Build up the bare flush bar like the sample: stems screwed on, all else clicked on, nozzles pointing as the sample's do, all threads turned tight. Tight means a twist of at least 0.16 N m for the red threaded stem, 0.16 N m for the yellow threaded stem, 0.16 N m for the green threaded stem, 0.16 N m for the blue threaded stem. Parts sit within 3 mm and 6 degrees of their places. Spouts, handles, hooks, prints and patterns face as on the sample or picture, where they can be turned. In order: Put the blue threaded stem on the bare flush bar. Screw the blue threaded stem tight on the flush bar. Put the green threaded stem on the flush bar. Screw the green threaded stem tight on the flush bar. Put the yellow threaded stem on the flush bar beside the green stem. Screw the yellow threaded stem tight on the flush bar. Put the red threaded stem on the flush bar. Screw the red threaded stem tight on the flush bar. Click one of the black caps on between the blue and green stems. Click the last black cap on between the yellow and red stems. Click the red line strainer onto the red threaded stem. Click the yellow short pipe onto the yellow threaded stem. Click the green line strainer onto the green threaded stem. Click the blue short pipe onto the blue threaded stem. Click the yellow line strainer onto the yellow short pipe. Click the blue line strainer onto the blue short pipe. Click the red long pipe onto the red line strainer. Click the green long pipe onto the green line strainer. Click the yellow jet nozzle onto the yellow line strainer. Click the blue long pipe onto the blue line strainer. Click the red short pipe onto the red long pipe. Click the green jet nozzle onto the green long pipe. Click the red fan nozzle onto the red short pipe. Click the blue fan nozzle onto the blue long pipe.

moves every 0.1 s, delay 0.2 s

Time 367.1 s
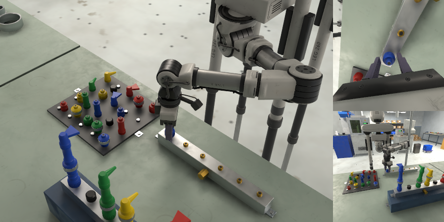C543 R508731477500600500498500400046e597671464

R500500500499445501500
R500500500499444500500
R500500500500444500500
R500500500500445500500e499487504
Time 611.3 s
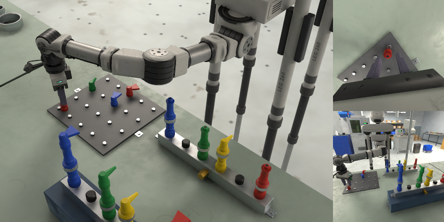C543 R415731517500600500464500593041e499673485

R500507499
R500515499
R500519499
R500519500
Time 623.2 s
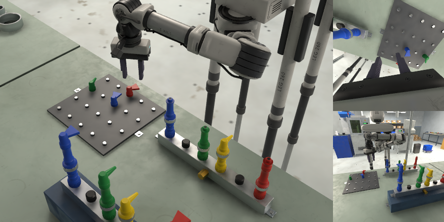C543 R478697506500600500401500517041e559651464

R461511537500499501500e445514511
R461514536500499500500e447512515
R462517536e452506520
R463519535500499501500
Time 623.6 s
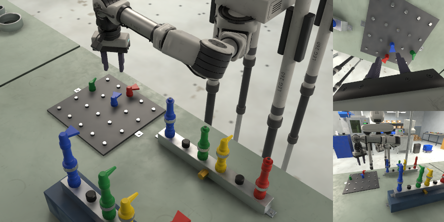C543 R461702522500600500401501515041e535654468

R465524533
R467529530500499501500
R473535526
R479538520
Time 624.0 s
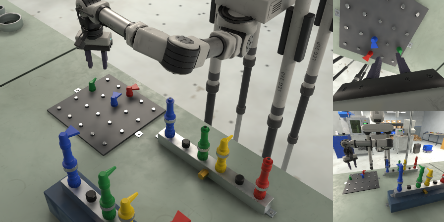C543 R445711537501600500401501514041e515657477

R486537512501499501500
R493530505
R498520502
hold
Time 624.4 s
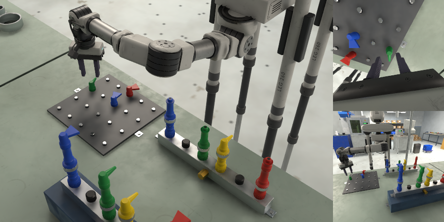C543 R437727545501600500401501512041e503665484

R500502500
hold
hold
R500507499
R500515499
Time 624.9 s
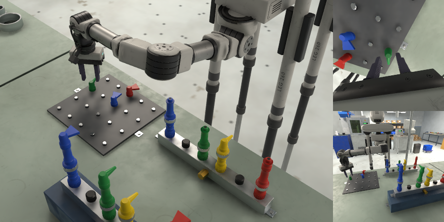C543 R436730545500600500401500512041e502667484

R500519499
R500519500
R500515500
R500510500
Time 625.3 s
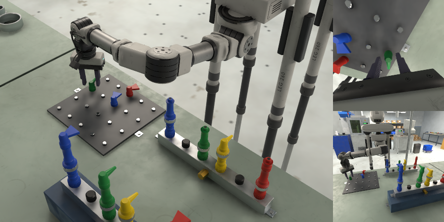C543 R436735544500600500401500512041e502670483

R500505501
hold
R500500500
R500500500500500500460
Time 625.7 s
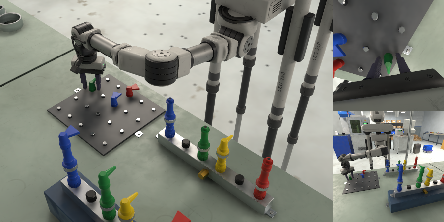C543 R436740544500600500401500512041e502672483

hold
hold
hold
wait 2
R500498500
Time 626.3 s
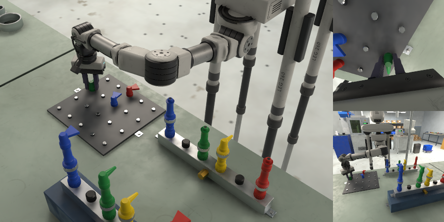C543 R436740545500600500401500512025e501672483

R500490500
R501480499500501500500
R504469495500502500500
R509462490499503500500
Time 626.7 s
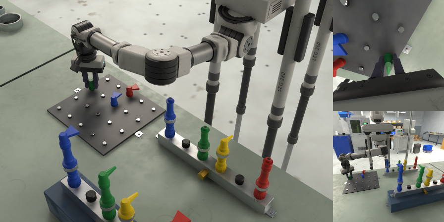C543 R436739545500600500401500512024e502671483

R517461484500504500500
R524464478500504499500
R528468473500504499500
R531472470500504499500
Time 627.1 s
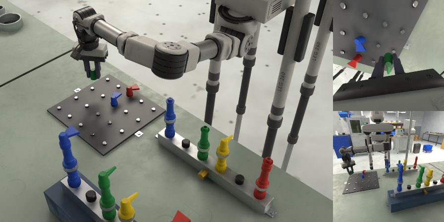C543 R440724541499600500401499517024e507664480

R534476468500504499500
R535479467500504500500
R536481466500505500500
R536483465500505499500
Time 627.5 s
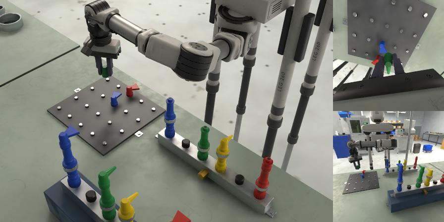C543 R454711528500600500403500523024e523658471

R536484465500504499500
R536485465500504499500
R537485465500504499500
R537485465500504499500
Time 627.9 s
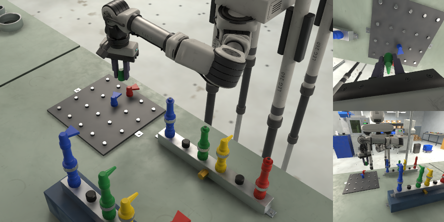C543 R471703512499600500405499530024e544658464

R536485465500504499500
R536485465500505499500e549493503
R536485465500505499500e551492506
R537484465500504500500e550493509
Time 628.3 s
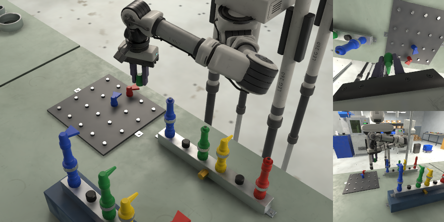C543 R485697498500600500406500535024e564661460

R537484465500504500500e547493512
R536485465500504499500e543494513
R536486466500504499500e541493516
R537486465500504499500e538496516
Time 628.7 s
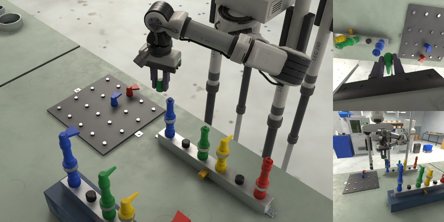C543 R503689482500600500409500542024e586657464

R537487465500504500500e535495518
R537489465500505500500e532496518
R537492465500504500500e528499516
R534496467500504499500e525495518
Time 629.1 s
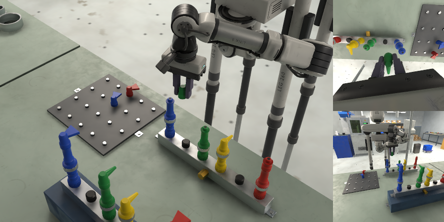C543 R519684467500600500412499548024e602655471

R526503475499503499500e518497514
R516508485499502500500e512503507
R507507493500501500500
hold
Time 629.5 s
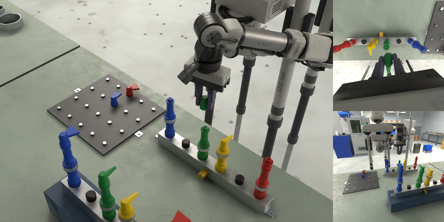C543 R532683455500600500415500553024e613654478

hold
hold
hold
Re501492505
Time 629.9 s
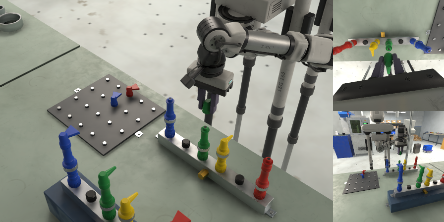C543 R533684454500600500415500553024e614655479

Re502486509
hold
R500500500
hold
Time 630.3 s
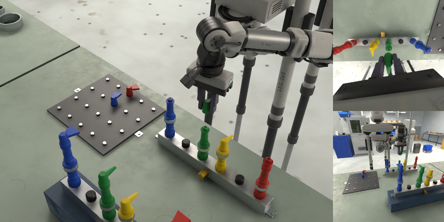C543 R533684454500600500415500553024e614652481

hold
R500508502
R499518503
R500527502
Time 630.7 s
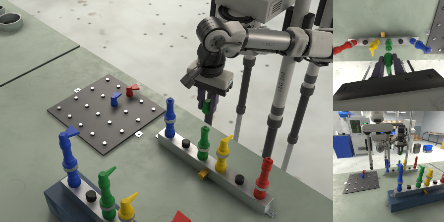C543 R533685454500600500415500553024e615652481

R500530501
R500525501e505509499
R500518500
R500513500
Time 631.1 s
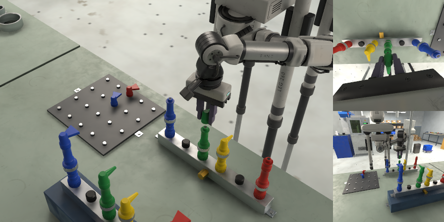C543 R533696454500600500415500553024e617657480

R500510500
R500509500
R500511500
R500514501
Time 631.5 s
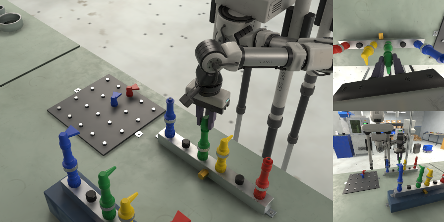C543 R533700454500600500415500553024e617659480

R500516502
hold
R499512502
hold
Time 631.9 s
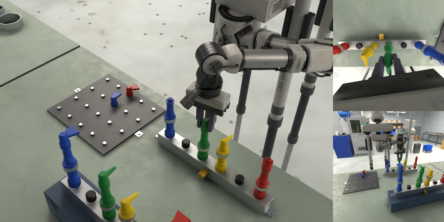C543 R533702454500600499415500553024e618660479

hold
R500508502
R500504502
R500501502
R500498502
hold
